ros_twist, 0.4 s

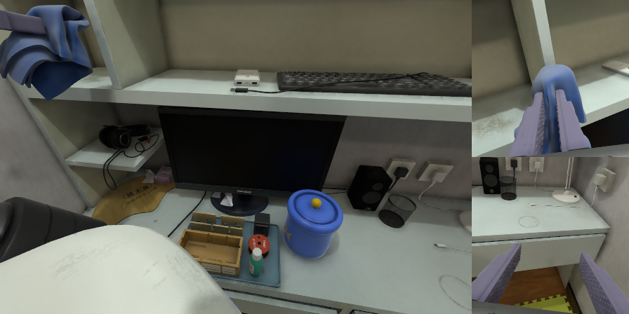R 418 -392 225, 84 34 -42, 38 -93 0, 81. L 114 597 622, 90 40 -17, 40 -92 -3, 16. Base. Head 50 34. Camera 127 68 619, 53 64 -56, 77 -64 0

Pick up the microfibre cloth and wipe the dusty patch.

right_twist: {linear: {x: 0.000, y: 0.000, z: 0.000}, angular: {x: 0.00, y: 0.00, z: 0.00}}
right_gripper: {position: 0.081}
left_twist: {linear: {x: -0.075, y: 0.240, z: -0.073}, angular: {x: -0.29, y: 0.27, z: 0.66}}
left_gripper: {position: 0.009}
cmd_vel: {linear: {x: 0.000, y: 0.000}, angular: {z: 0.000}}
head: {pan: 0.00, tilt: 0.00}
